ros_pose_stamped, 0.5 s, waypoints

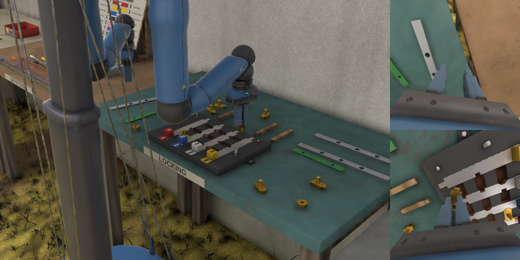R 387 -199 88, 0 0 -100, -97 23 0, 11. L 358 399 91, 0 0 -100, 52 85 0, 37. Base. Camera -714 -1145 769, 61 65 -44, 73 -69 0
right_pose: {position: {x: 0.3872, y: -0.1991, z: 0.0878}, orientation: {x: 0.622, y: -0.783, z: 0.001, w: 0.002}}
right_gripper: {position: 0.0110}
left_pose: {position: {x: 0.3584, y: 0.3995, z: 0.0906}, orientation: {x: -0.272, y: -0.962, z: -0.001, w: 0.001}}
left_gripper: {position: 0.0370}
base: {forward: 0.0000, left: 0.0000, turn_left: 0.000}

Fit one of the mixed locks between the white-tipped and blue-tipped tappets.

right_pose: {position: {x: 0.3704, y: -0.1270, z: 0.0680}, orientation: {x: 0.817, y: -0.577, z: -0.001, w: -0.002}}
right_gripper: {position: 0.0001}
left_pose: {position: {x: 0.3579, y: 0.3997, z: 0.0907}, orientation: {x: -0.272, y: -0.962, z: -0.001, w: 0.000}}
